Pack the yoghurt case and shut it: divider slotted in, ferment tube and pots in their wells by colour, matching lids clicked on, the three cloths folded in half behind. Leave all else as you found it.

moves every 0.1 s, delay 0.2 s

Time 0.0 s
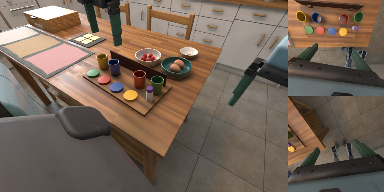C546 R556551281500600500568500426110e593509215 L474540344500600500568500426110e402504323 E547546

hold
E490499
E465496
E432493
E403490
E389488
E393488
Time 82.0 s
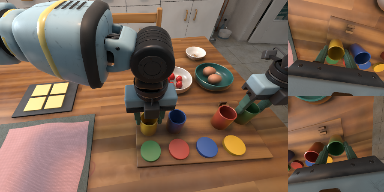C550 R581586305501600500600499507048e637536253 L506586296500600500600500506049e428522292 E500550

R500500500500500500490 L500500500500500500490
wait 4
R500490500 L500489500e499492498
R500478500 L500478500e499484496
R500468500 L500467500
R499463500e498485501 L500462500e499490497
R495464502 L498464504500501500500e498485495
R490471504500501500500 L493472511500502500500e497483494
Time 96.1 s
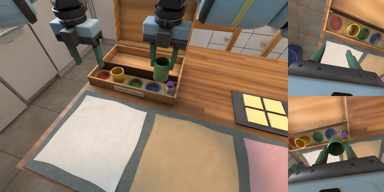C550 R512566334500600500595500469048e574522292 L456565334500600500598500479067e397520282 E500550

R472502514 L494498495
R472503513 L498499499
R476508511
R482514508
R490521505e488507500
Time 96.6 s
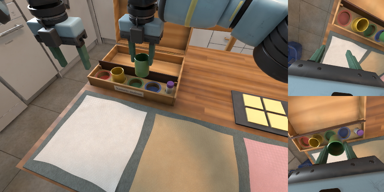C550 R498567341500600500595500469048e558523293 L451563330500600500598500482067e393520279 E500550

R496526502
R500523501
R501515501500501500500
R500506500
hold
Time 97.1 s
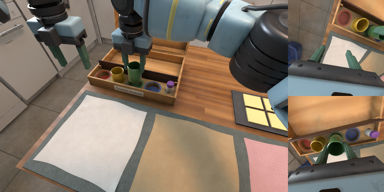C550 R493579344500600500595500469048e552529293 L451563330500600500598500482067e394520279 E500550

hold
R500500500
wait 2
R500500499
R500501499
R501503500
R501505500
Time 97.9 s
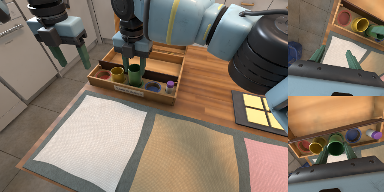C550 R493580343500600500595500468048e552529293 L451563330500600500598500482067e394520279 E500550

R500505500
R500505500
R500505500
R500505500
R500505500
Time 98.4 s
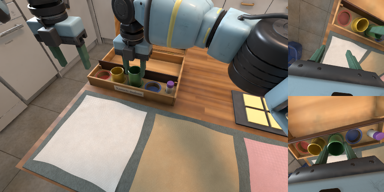C550 R493583343500600500595500468048e552531293 L451563330500600500598500482067e394520279 E500550

R500506500
R500506500
R500505500
R500504500
R500504500
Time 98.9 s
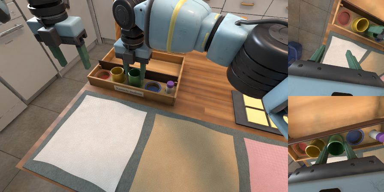C550 R493586343500600500595500468048e552532293 L451563330500600500598500482067e394520279 E500550

R500503500
R500503500
R500503500
R500504500
R500500500
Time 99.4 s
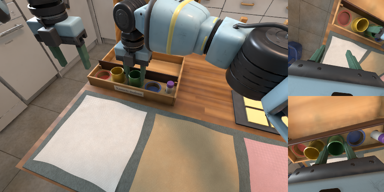C550 R493587343500600500595500468048e552533294 L451563330500600500598500482067e394520279 E500550

hold
hold
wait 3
R500500500500500500514
hold
hold
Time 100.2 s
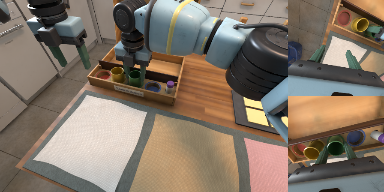C550 R493587343500600500595500468048e552533294 L451563330500600500598500482067e394520279 E500550

hold
hold
hold
R500488500
R500474500500500500503
R502463499
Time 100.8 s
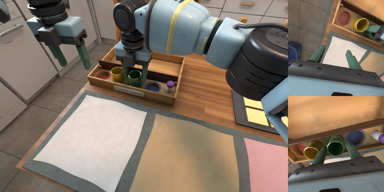C550 R493587343500600500595500468062e552533294 L451563330500600500598500482067e394520279 E500550

R505461497
R517469494500498500500
R529482489500496500500e536487502 L502500499
R539492486499495500500 L512501496500499500500
R544496484499495500500 L524502492500498500500
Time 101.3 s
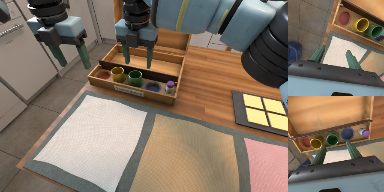C550 R500569341500600501596500471065e561524293 L451563330500600500598500482067e394520279 E500550

R546499483499495500500 L534503489500497500500
R546499483500495500500e550499492 L542503487500497500500
R546499483500495500500 L545504485500496500500
R546499482499495500500 L545504484500496500500e527494511
R545499482499495500500 L544503485500496500500
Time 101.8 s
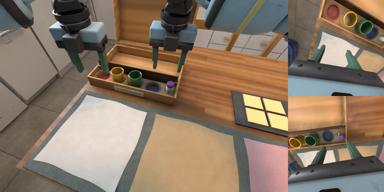C550 R525568332500600501598500480065e589524289 L470565324500600500599500487067e404519285 E500550

R545499483499495499500 L544503485500496500500
R546499483499495499500 L545504485499497500500
R545499483500495500503e539503477 L545504485500497500500
R545499483500495500500e537500473 L545504485500496500500
R545499483499495500500 L545503485500496500500
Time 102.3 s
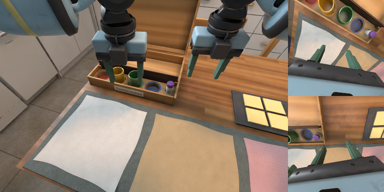C550 R550567322500600500599500490068e612526278 L495567315500600500600500494067e421517290 E500550

R545499483499495500500 L545504485500496500500e539497503
R545499483500495500500 L544504485500497499500e538497501
R545498483500495499500 L544504485500497499500e539498499
R545498483500495499500 L544504485500496500500
R545498483499495500500 L545504485500496500500
